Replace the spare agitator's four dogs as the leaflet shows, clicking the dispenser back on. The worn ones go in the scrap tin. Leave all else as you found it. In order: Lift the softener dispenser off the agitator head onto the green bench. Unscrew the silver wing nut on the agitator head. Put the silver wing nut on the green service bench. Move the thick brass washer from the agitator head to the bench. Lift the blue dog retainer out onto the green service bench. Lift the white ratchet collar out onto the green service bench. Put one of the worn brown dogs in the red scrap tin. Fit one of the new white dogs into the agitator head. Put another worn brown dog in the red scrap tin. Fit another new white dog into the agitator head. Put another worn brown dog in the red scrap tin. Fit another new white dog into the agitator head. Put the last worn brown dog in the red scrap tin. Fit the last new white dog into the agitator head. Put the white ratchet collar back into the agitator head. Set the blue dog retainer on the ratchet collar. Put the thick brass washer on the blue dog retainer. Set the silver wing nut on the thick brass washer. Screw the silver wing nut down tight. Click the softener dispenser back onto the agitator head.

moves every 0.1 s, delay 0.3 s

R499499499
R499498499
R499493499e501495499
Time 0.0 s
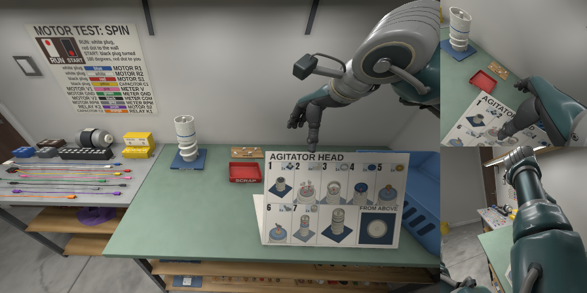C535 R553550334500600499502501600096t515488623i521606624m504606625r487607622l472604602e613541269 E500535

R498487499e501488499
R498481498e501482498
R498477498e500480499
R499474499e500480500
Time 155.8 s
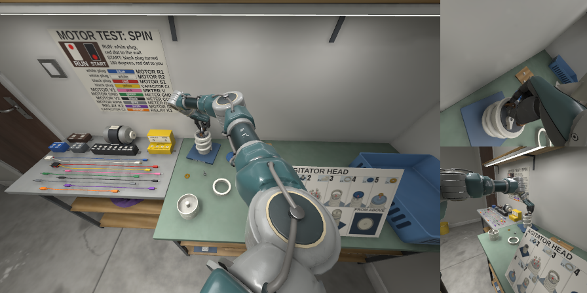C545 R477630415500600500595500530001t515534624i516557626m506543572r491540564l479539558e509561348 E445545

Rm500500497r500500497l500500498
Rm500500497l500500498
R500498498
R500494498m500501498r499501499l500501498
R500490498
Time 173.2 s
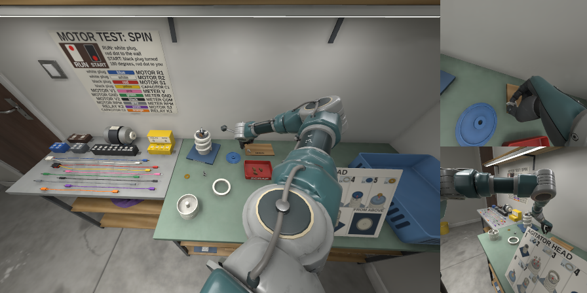C545 R535656404500600500546500589000t515538624i516557625m507544565r490542559l479541553e570558333 E445545

R502500500
hold
hold
hold
R492491499500502500500
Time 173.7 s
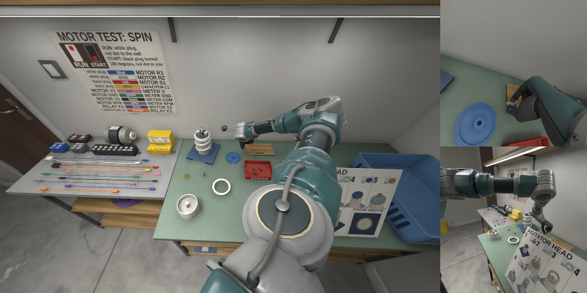C545 R535656405500600500546500589000t515538624i516557625m507544565r490542559l479541553e570558333 E445545

R482481501500503500500
R472471503500505500500
R467465504500506500500
R464462505500507500500
R464461505500507500500
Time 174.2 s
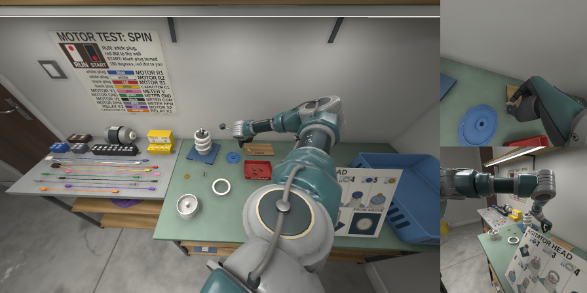C545 R532653405500600500548500588000t515538624i516557625m507544565r490542559l479541553e569558334 E445545

R464461505500508500500
R464461504500508500500
R464462504500507500500
R464462505500507500500
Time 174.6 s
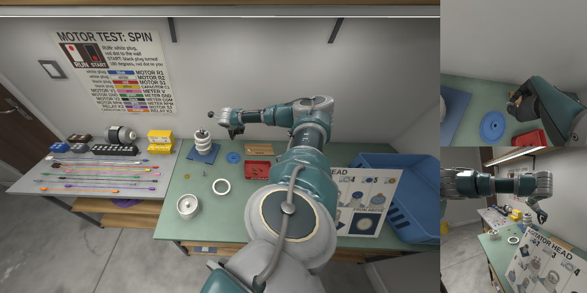C545 R518638408500600500556500583000t515538624i516557625m507544565r490542559l479541553e564558337 E445545

R462464505500507500500
R460467505501508500500
R455479506501509500500e451496514
R453493506500510500500
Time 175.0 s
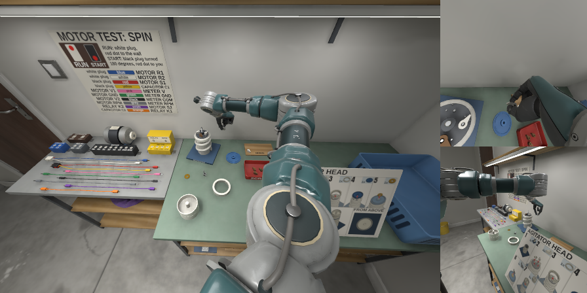C545 R501620411500600499566500575000t515538624i516557625m507544565r490542559l479541553e550558344 E445545

R457508505500508499500
R467520504500506499500
R483525502501504500500
R495522499
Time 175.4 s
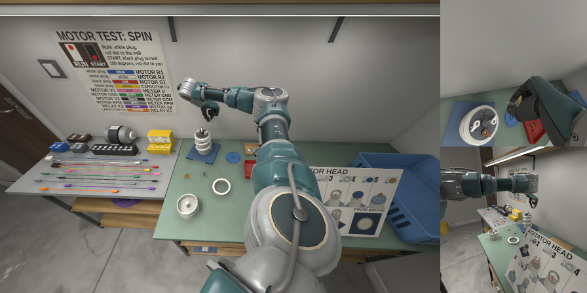C545 R485613414500600500574500568000t515538624i516557625m507544565r490542559l479541553e534556348 E445545

R502513498
R501504498
hold
hold
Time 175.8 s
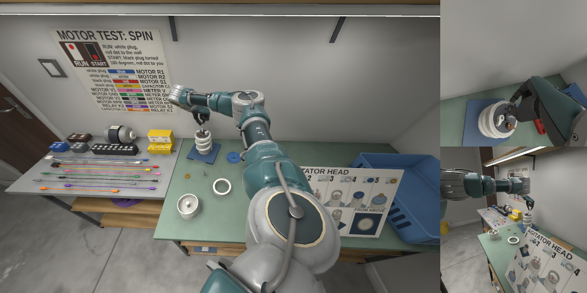C545 R476623416501600500578499563000t515538624i516557625m507544565r490542559l479541553e522561349 E445545

hold
hold
Rt500505499
R500498498
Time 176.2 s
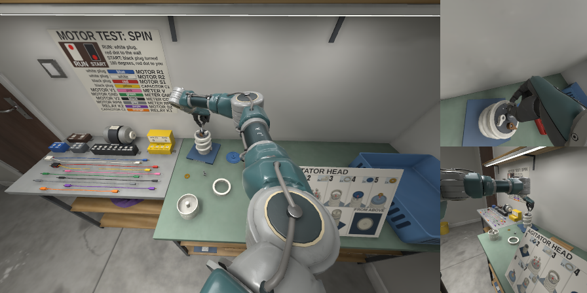C545 R476623416501600500578499563000t515538624i516557625m507544565r490542559l479541553e522561349 E445545

hold
hold
hold
hold
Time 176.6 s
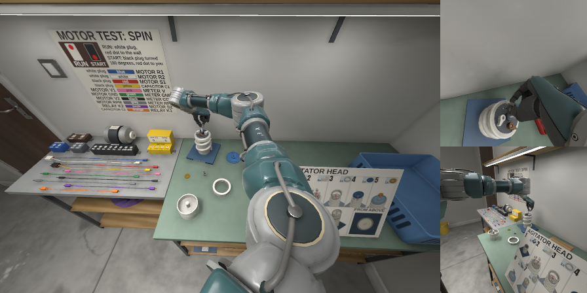C545 R476623416501600500578499563000t515538624i516557625m507544565r490542559l479541553e522561349 E445545

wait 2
R501504497
R501509497500501500500
R501510498
R501508499
R501507498
R501506498
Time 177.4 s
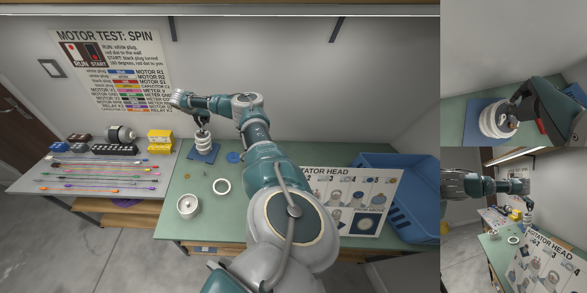C545 R476625415501600500578499562000t515538624i516557625m507544565r490542559l479541553e522562349 E445545

R500505498
R500505498
R500503498
hold
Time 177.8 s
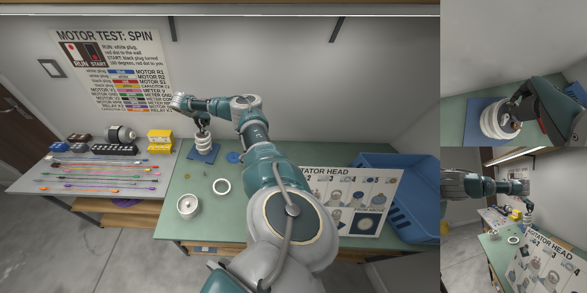C545 R476629415501600500578500562000t515538624i516557625m507544565r490542559l479541553e521563349 E445545

hold
hold
hold
hold
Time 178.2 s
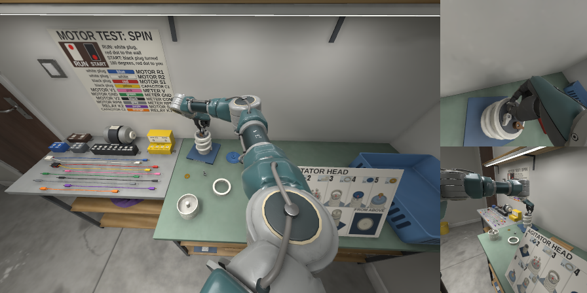C545 R476630415501600500578500562000t515539624i516558625m507544565r490542559l479541553e521564349 E445545

Rt500503499i500498499
R501498498t500501500i500499500
Rt500499500i500501500
Rt500498500i500501500
Rt500497500i500502500
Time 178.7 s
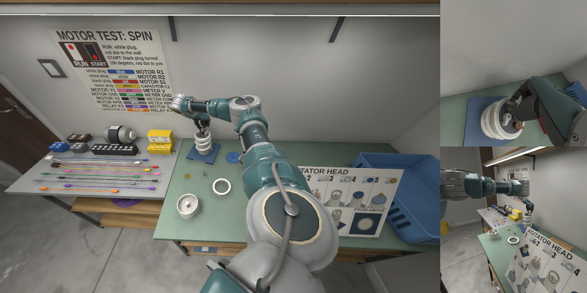C545 R476630415501600500578500562000t515538624i516558625m507544565r490542559l479541553e521564349 E445545

Rt500497500i500503500
Rt500493500i499506500m500500502r500500502l500499502
Rt500492500i499505500r500498503
Rt500491500i499502500m499500507r500497504l501498503
